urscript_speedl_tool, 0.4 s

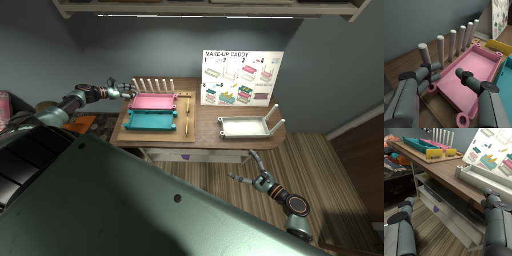R 235 642 191, -54 35 76, 74 -23 63, 126, tips 0 -75 146, 12 74 147, -12 74 147. L -335 579 601, 69 46 56, 63 0 -78, 27, tips 0 23 146, 12 -22 147, -12 -22 147. Base. Camera 677, 0 86 52, 100 0 0

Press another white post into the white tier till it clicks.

speedl(in_tool([0.000, 0.000, 0.000, 0.00, 0.00, 0.00]), a=5) # right
rq_move(0) # right
set_thumb([0.000, 0.000, 0.000]) # right
set_index([0.000, 0.000, 0.000]) # right
set_middle([0.000, 0.000, 0.000]) # right
speedl(in_tool([-0.010, -0.091, -0.030, 0.17, 0.01, -0.09]), a=5) # left
rq_move(199) # left
set_thumb([0.000, 0.000, 0.000]) # left
set_index([0.000, 0.000, 0.000]) # left
set_middle([0.000, 0.000, 0.000]) # left
set_base([0.000, 0.000, 0.000])
